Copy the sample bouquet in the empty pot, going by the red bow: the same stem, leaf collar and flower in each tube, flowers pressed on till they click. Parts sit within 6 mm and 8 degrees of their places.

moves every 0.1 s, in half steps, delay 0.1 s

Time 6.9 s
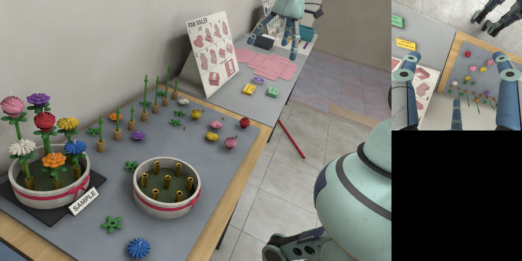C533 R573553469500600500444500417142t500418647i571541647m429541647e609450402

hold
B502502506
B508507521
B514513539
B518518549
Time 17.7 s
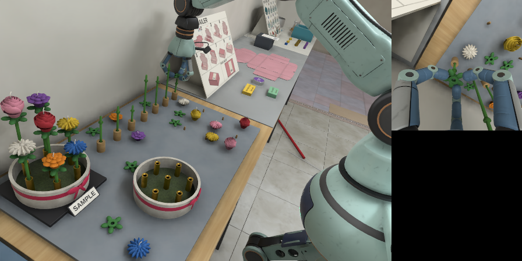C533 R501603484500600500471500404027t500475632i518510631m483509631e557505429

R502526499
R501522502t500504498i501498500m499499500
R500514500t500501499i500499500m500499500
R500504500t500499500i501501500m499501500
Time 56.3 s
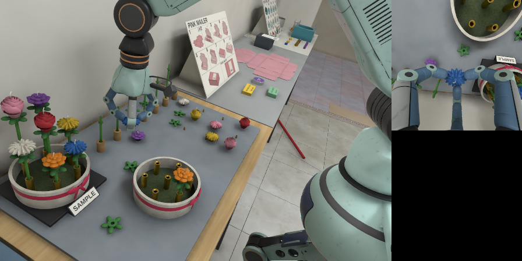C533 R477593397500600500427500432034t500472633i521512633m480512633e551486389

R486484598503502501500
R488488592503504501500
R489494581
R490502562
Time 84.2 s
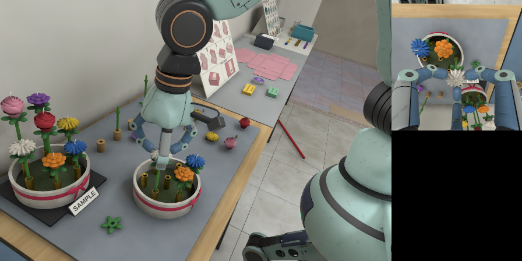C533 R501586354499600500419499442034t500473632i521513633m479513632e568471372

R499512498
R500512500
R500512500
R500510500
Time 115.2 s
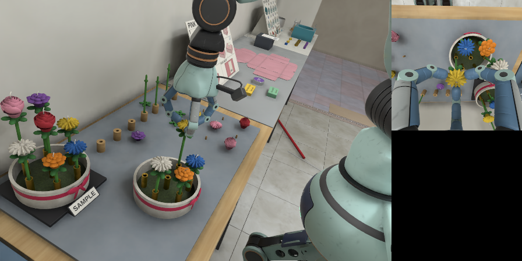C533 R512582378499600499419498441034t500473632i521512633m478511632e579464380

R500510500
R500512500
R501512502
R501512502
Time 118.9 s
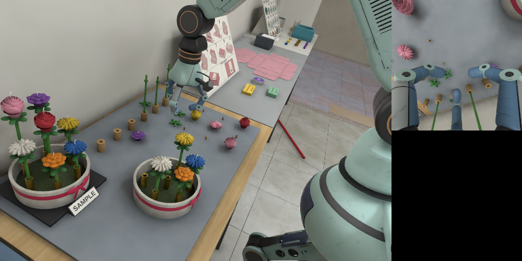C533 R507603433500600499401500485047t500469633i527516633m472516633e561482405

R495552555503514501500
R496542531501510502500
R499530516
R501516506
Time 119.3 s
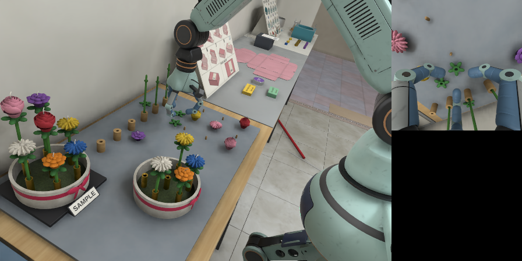C533 R506613443500600499400500495047t500469633i527515633m472516633e557489412

R500504500502500499500
hold
hold
R499522498
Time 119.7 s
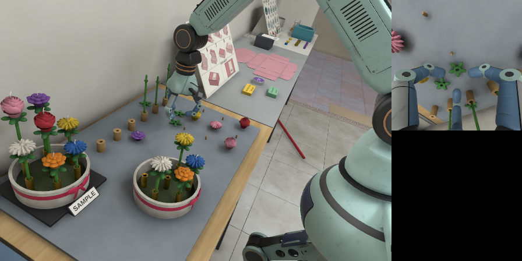C533 R506615443500600500400500495047t500469633i527515633m472516633e557490411

R496540497
R497538499
R500524500
R502516499
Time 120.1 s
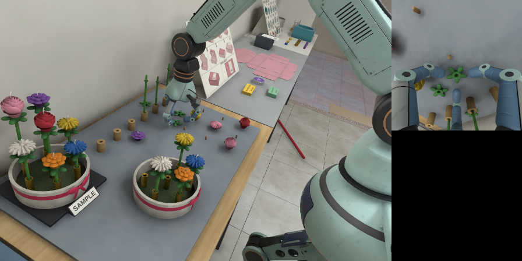C533 R505622443500600500400500495047t500469633i527515633m472516633e554494413

R500514500t500504500i496498500m504498500
R500510500
R500506500i496498500m504497500
Rt500506500i496498500m504497500
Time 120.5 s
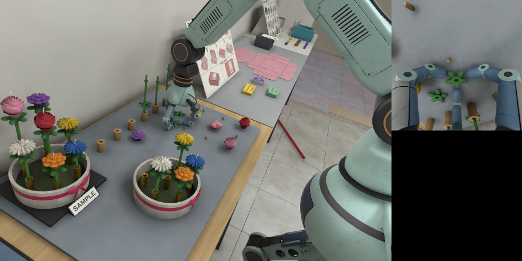C533 R505624443500600500400500495041t500472633i524514633m475515633e553495414

Ri496498500m504497500
Rt500505500i496498500m504497500
Rt500503500i496498500m504498500
Rt500503500i496497500m504498500
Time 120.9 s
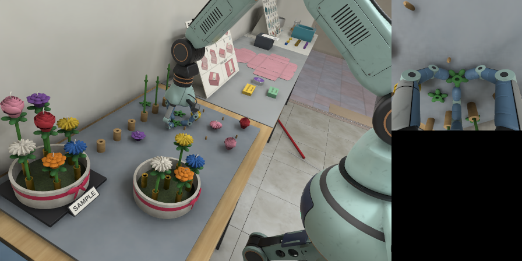C533 R505624443500600500400500495032t500476633i521512633m479512633e553495414

Rt500498500i496497500m502499500
Rt500499500i499499500
Rt500501499i497498498m504498498
Rt500505497i495497496m506497496
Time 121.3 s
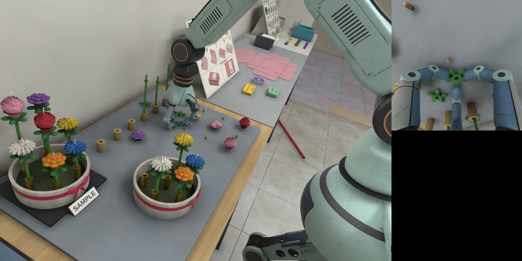C533 R505624443500600500400500495030t500476633i519511633m480511633e553495414

Rt500506497i493496496m508496496
hold
Ri493496497
R500492500
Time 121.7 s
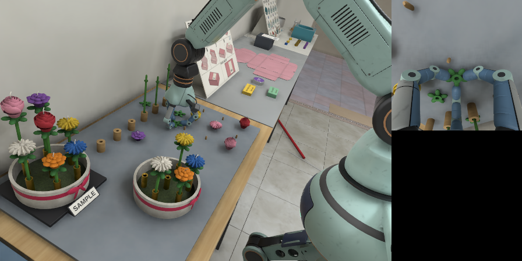C533 R505624443500600500400500495027t500478632i518510632m481510632e553496414

R500474500
R497450499
R496422500
R490404498t500503499i495498498m504499499
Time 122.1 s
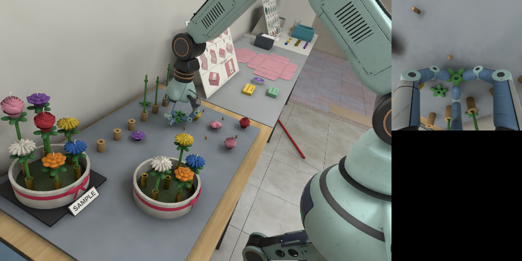C533 R505616443500600500400500495027t500478632i518510632m481510632e557489411

R480400497i495498497m504498498
R467402497i494497497m505498498
R453404498t500504498i493496496m506497497
R443412494m507497497
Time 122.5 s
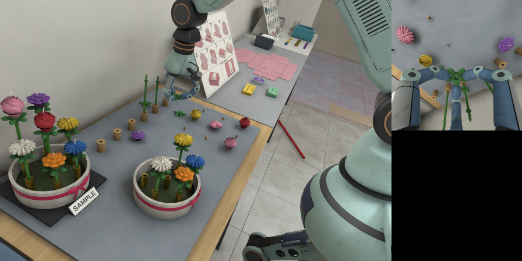C533 R500594443500600500400500495027t500478632i518510632m481510632e562482406

R434422492
R433434493
R441450495
R451466497
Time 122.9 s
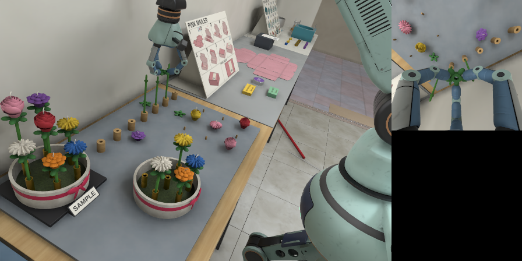C533 R486577441500600500400500495027t500478632i518510632m481510632e558485405

R467490497
R480504497
R492506498
hold
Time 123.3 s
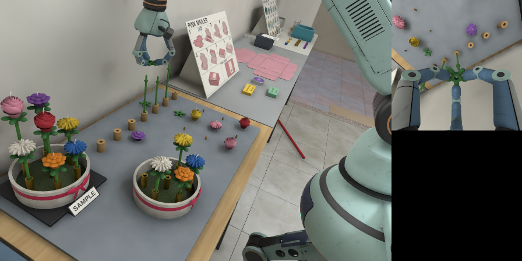C533 R480575440500600500400500495027t500478632i518510632m481510632e555488405

hold
R497514504
R495528507
R495534507
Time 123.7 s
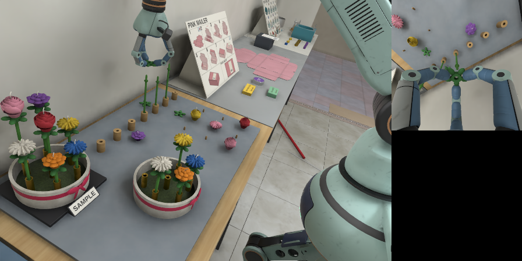C533 R479577441500600500400500495027t500478632i518510632m481510632e554490406

R496532505
R498530501
R500528500
R500524500
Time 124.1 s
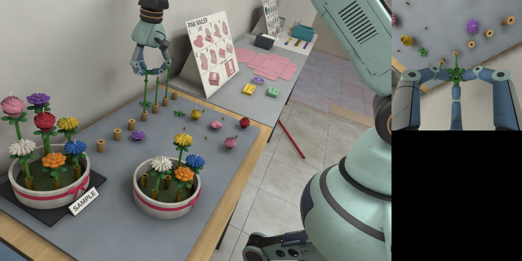C533 R478584441500600500400500495027t500478632i518510632m481510632e552492407

R500522500i495497497m505498498
R500514500t500501499i498499499m502499499
Rt500499500i501501500m499500500
Rt500496500i503502500m497502500
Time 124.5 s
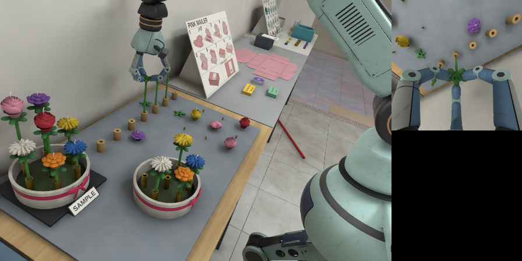C533 R478588441500600500400500495027t500477632i519510632m481510632e551494407

Rt500495500i504503500m496503500
Rt500489502i510506501m490507501
Rt500492501i508505501m492505501
Rt500495501
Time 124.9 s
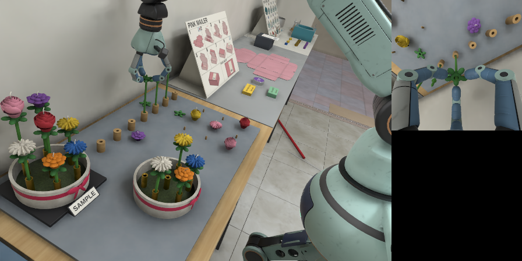C533 R478588441500600500400500495042t500469633i525514633m475514633e551493407

hold
hold
hold
hold
R500484496500498500500
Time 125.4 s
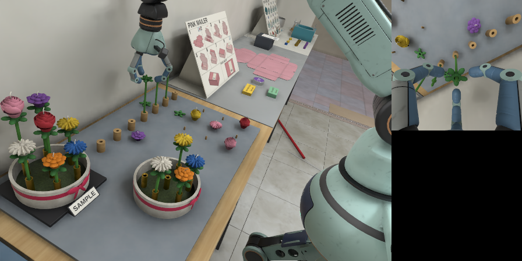C533 R478588441500600500400500495050t500467634i529516633m471516633e551493407

R496468488500494500500
R493470474500486500500
R492482459500478500500t500500501i501501502m499501502
R490498447500472500500
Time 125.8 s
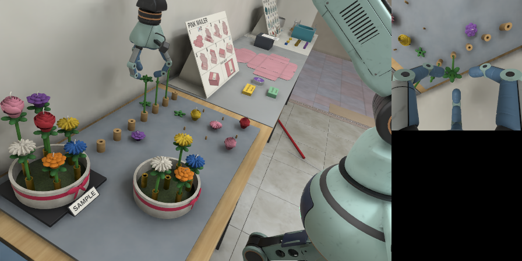C533 R477582436500600500401500485050t500467634i529516634m471516634e552490404

R490512438500468500500
R491524437500466500500
R495532439500466500500
R502544440498468501500
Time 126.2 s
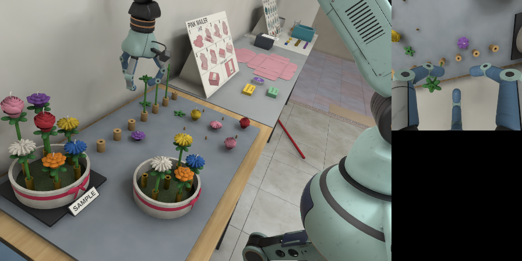C533 R475587423500600501408500460052t500467635i530517635m470517635e551489398

R511554444498470501500
R520562465500476500500
R525570482500482500500
R520570496500488500500
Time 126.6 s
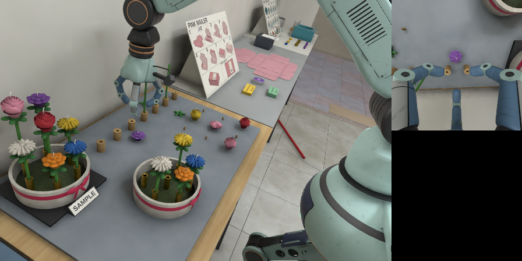C533 R479601414500600500417500444052t500467635i530517635m470517635e549490396

R513564500500492500500
R507548501
R503532501
R501516502
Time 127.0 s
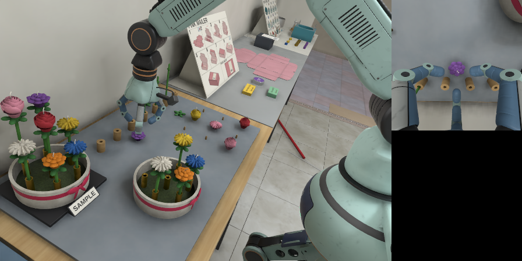C533 R481612414500600500420500441052t500467635i530517635m470517635e546495397

hold
hold
hold
R497518499
R496536497
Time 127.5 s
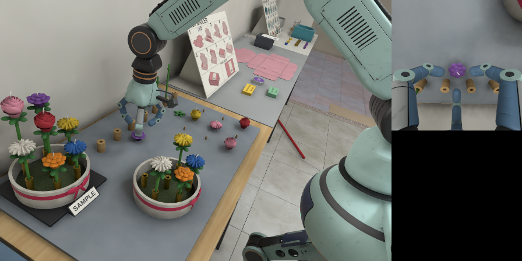C533 R481613414499600500419500441052t500467635i530517635m470517635e545496397

R497538499
R498526501t500505498i495497498m505498498
R500514500
R500506500i496498498m504498498
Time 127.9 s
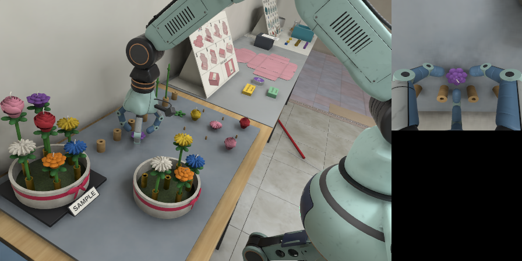C533 R480620414500600500419500441048t500469634i528516635m472516634e543500398

hold
Ri495497499m505497499
hold
Rt500495501i495497499
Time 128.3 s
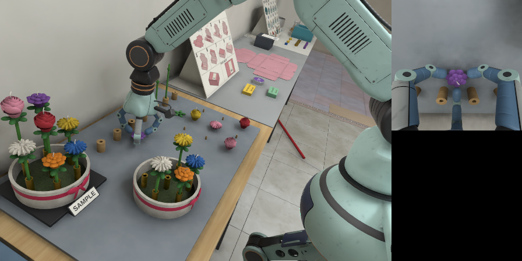C533 R480620414500600500419500441040t500471633i524514633m476514633e543500398

Ri495497500
Rt500504499i497499499m502499499
Rt500509497i496498497m504497497
hold
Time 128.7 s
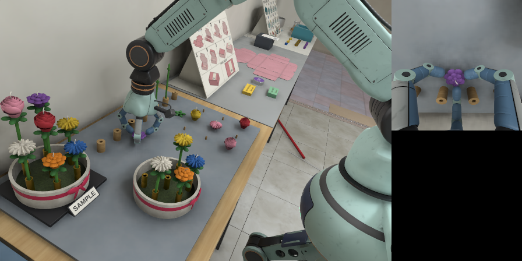C533 R480620414500600500419500441035t500470633i520511633m479512632e543500398

Ri497498498m504497498
Rm505497498
Rt500505498i496498498m506496497
Ri495497498
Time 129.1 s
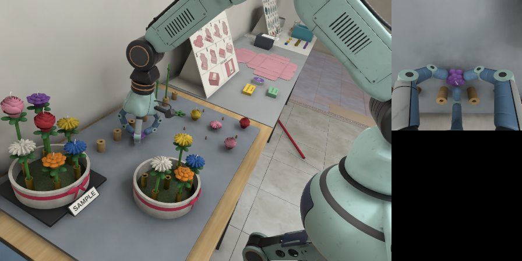C533 R480620414500600500419500441033t500474632i520511632m479513632e543500398

Rt500506498i494497497m507495496
Ri493497497m508495496
Rt500507497i493496496m509494495
R500494500i492496496
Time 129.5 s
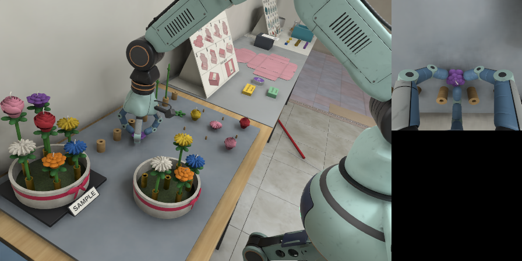C533 R480620414500600500419500441033t500474632i519511632m479513632e543500398

R500476500t500508497i491495495m510493494
R499450503
R499424507
R499410516
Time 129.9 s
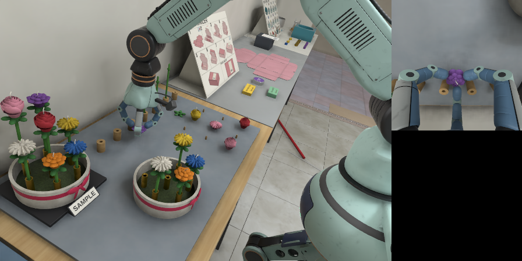C533 R480610415499600500419500441032t500474633i519511632m479513632e547494397

R499400528
R497400540499502498500
R498406551
R498412560t500508495i490496494m511494494
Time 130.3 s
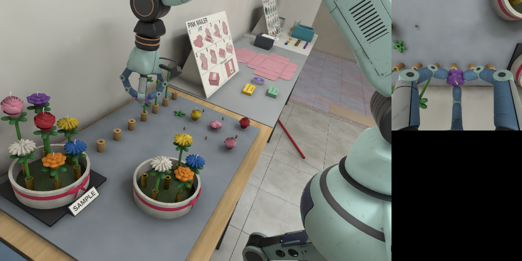C533 R480588423500600500419500442032t500474633i519511632m479513632e553487399

R496418565
R497434563500502500500
R498450556
R497472542
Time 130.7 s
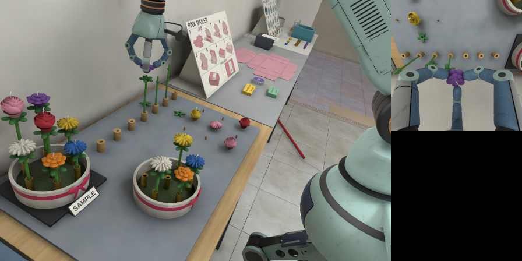C533 R480573436500600500418499442032t500474633i519511632m479513632e556486403

R499496528
R499512516
hold
hold
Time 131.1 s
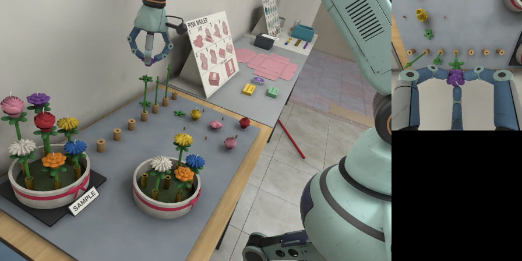C533 R479573441500600500418500442032t500474633i519511632m479513632e555488405

hold
R499522498i490497495
R498540496
R498538496
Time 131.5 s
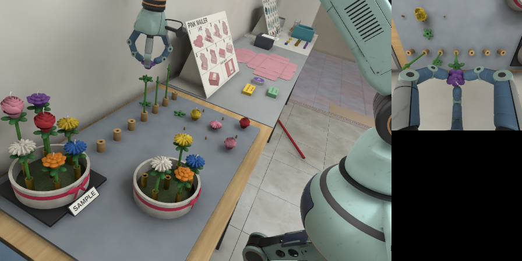C533 R479578440500600500418500442032t500475633i519512632m479513632e554489405

R499526498
R502520499
R502518499
R500516500
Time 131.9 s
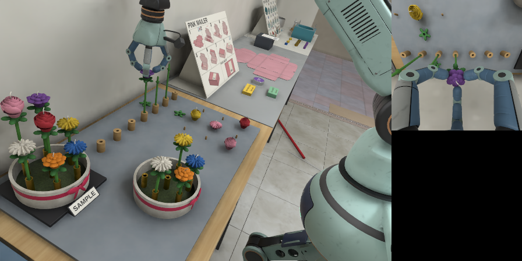C533 R479583440500600500418500442032t500475632i519512632m479514632e553490406

R500518500
R501518502
hold
R500516500
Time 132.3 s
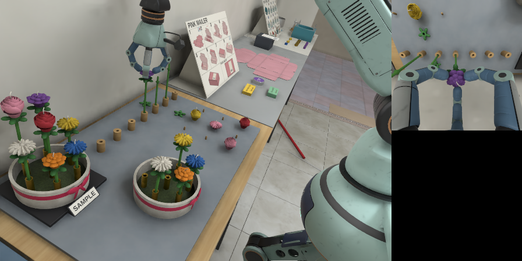C533 R479583440499600500418499442033t500475631i519513631m479514632e553491406

Ri492493494m511492494
R500512500
R500496500
R500476500
R500452500t500507498i492496496m508494496
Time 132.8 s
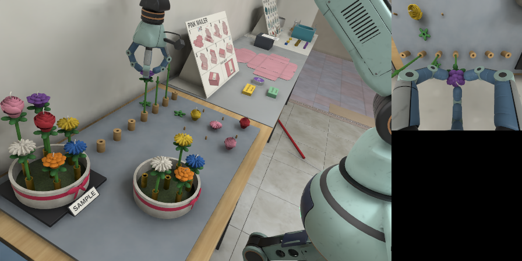C533 R479582440500600500418500442032t500474632i520511632m480514632e553490406

R501440497t500506498i494497497m506494497
R502442487
R507452474
R515458447m507495496
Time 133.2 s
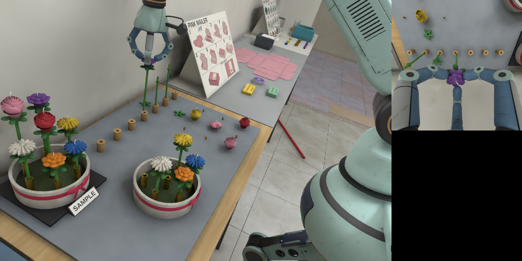C533 R480570438500600500418500442032t500474633i519512632m479513632e557485403

R524466422
R529474410
R529482405t500507496i493496495m508494495
R530488403t500508496i492496495m509493495
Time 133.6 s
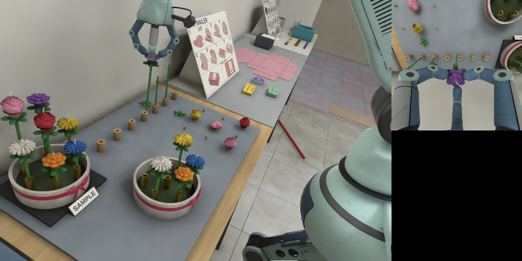C533 R485563421499600500418500442032t500475633i519512632m479513632e565475393

R531490404t500508495i491495494m510493494
R531492404
R528494404
R530496403499500498500
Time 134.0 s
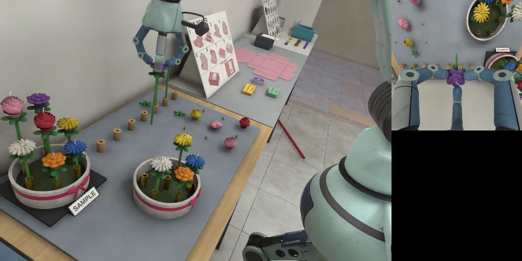C533 R492562400499600500418500442032t500475632i519512632m479513632e573468385

R530502407
R525510419
R519516438
R512520459
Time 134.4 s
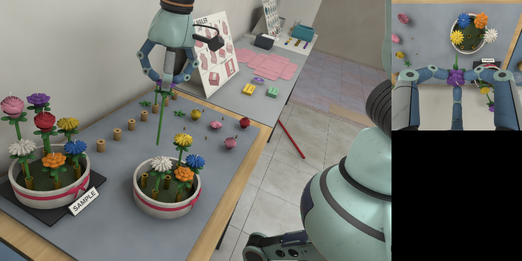C533 R498563381500600501418500442032t500475632i519512632m479513632e577465380

R506520481
R502514492
hold
hold
